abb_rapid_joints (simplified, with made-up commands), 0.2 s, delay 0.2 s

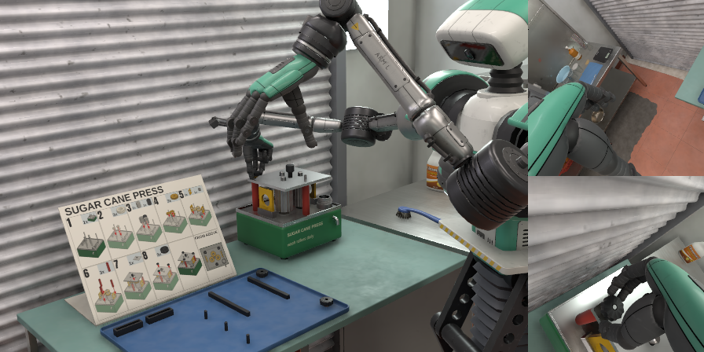R joints 49 64 -28 53 25 -101 93, 387 -721 231, 0 0 -100, -52 -85 0, 34, tips 16 21 124, 25 71 125, 6 70 125, -10 41 57, -22 41 52. L joints 89 41 -44 95 62 -109 38, 505 207 526, 0 0 -100, -100 0 0, 96, tips 15 12 123, 21 -106 124, 4 -106 125, -13 -107 122, -28 -104 102. Torso joints 447. Base. Camera 689 1153 739, -17 -95 -26, -98 18 -4
T_ROB_R: MoveAbsJ [48.9,63.6,-28.4,52.7,24.8,-101.3,92.8], v10, fine, tool0;
T_ROB_R: g_MoveTo 34.3;
T_ROB_R: Set_thumb [15.9,21.3,124.4];
T_ROB_R: Set_index [24.5,70.9,125.2];
T_ROB_R: Set_middle [5.5,70.5,125.2];
T_ROB_R: Set_ring [-9.8,41.2,57.2];
T_ROB_R: Set_little [-22.0,41.4,51.7];
T_ROB_L: MoveAbsJ [88.8,40.9,-44.3,95.2,62.4,-108.8,38.3], v10, fine, tool0;
T_ROB_L: g_MoveTo 96.0;
T_ROB_L: Set_thumb [15.1,12.0,123.1];
T_ROB_L: Set_index [21.1,-105.7,124.2];
T_ROB_L: Set_middle [4.0,-106.2,125.3];
T_ROB_L: Set_ring [-12.5,-106.9,121.5];
T_ROB_L: Set_little [-28.1,-104.4,102.2];
Set_torso [447.0];
Set_base [0.0,0.0,0.0];

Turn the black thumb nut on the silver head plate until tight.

T_ROB_R: MoveAbsJ [19.4,84.4,-21.0,73.7,49.5,-75.6,75.2], v600, fine, tool0;
T_ROB_R: g_MoveTo 33.9;
T_ROB_R: Set_thumb [14.9,22.3,124.3];
T_ROB_R: Set_index [24.4,70.3,125.1];
T_ROB_R: Set_middle [6.5,71.0,125.2];
T_ROB_R: Set_ring [-9.8,39.9,64.1];
T_ROB_R: Set_little [-21.5,39.9,56.7];
T_ROB_L: MoveAbsJ [88.8,41.0,-44.2,95.3,62.4,-108.8,38.3], v10, fine, tool0;
